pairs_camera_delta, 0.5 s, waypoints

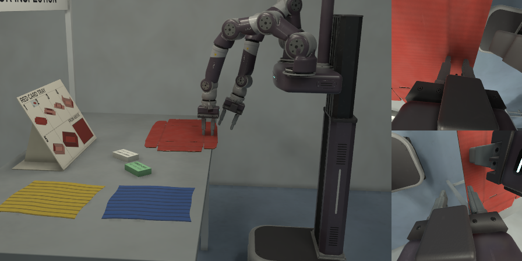R 143 -28 2195, -36 90 27, -93 -36 -3, 50. L 57 9 2144, -2 97 26, 99 5 -13, 29. Base. Camera 580, 1 -97 -26

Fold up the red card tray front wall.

R: position x=+0 y=+0 z=+0 rotation rx=+0.0 ry=+0.1 rz=-0.2 | L: position x=-28 y=-13 z=+2 rotation rx=+0.2 ry=-0.2 rz=-0.3 grip=+41 | base forward=+0 left=+0 turn_left=+0.0
